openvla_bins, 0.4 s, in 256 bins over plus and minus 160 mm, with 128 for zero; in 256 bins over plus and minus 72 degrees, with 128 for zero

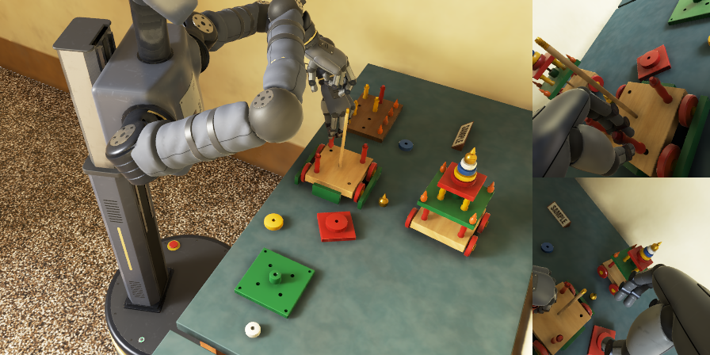R 145 -209 1273, 0 70 71, 99 11 -10, 48, tips 15 16 124, 23 78 125, 6 79 125, -10 40 66, -21 39 59. L 182 -125 1503, 3 76 64, -38 -59 72, 5, tips 15 -36 124, 24 -56 125, 6 -55 125, -10 -42 56, -22 -41 51. Base. Camera 1101, 0 -70 -71

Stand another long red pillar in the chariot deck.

128 128 128 128 128 128 127 128 128 128 128 128 128 128 128 128 128 128 128 128 128 128 129 135 134 128 128 128 0 128 128 128 128 128 128 128 128 128 128 128 128 128 128 128 128 128 128
